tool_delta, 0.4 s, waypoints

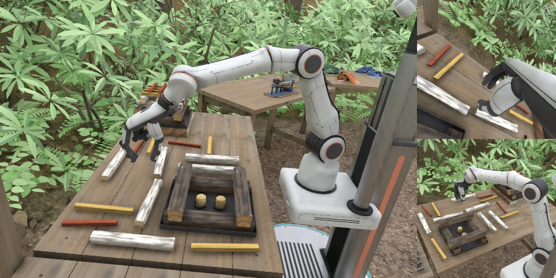R -190 488 878, 2 100 0, -100 2 5, 46, tips 21 33 176, 33 100 178, 9 101 178, -14 58 93, -30 55 83. Base. Camera 600, 3 42 91, 100 -6 0

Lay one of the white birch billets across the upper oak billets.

R405633533499500500499t500500500i500500500m500500500r500499502l500501502 B500500500
